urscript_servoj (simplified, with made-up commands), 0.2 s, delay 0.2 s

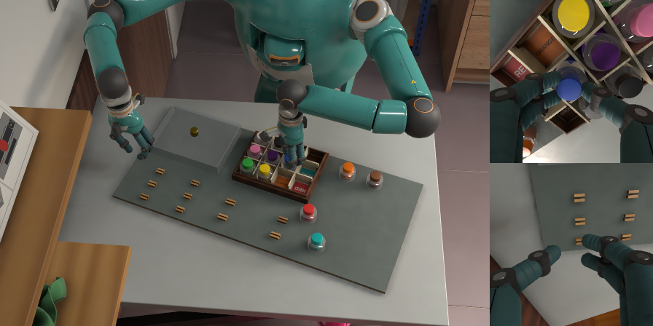R joints 104 55 -61 76 93 -98 -48, 596 -180 145, -1 8 -100, -5 100 8, 21, tips 0 -20 145, 12 19 146, -12 18 146. L joints 93 66 -62 128 -90 92 -49, 395 154 74, 0 0 -100, -66 -75 0, 18, tips 0 18 145, 12 -18 146, -12 -18 146. Torso joints 406. Base. Camera 1479 630 1577, -53 -30 -79, -45 89 -3
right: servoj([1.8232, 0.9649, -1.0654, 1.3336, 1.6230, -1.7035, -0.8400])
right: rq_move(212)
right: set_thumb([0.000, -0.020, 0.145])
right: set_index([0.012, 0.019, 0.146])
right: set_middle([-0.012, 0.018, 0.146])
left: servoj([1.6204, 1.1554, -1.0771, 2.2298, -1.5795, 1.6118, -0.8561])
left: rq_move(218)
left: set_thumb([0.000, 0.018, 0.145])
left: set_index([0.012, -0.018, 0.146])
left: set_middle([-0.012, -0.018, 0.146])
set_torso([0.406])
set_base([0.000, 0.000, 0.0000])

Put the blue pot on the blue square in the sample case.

right: servoj([1.8229, 0.9642, -1.0656, 1.3324, 1.6229, -1.7033, -0.8407])
right: rq_move(211)
right: set_thumb([0.000, -0.021, 0.145])
right: set_middle([-0.012, 0.019, 0.146])
left: servoj([1.5996, 1.1493, -1.0901, 2.2292, -1.6098, 1.5976, -0.8572])
left: rq_move(248)
left: set_thumb([0.000, 0.008, 0.142])
left: set_index([0.012, -0.010, 0.144])
left: set_middle([-0.012, -0.010, 0.143])
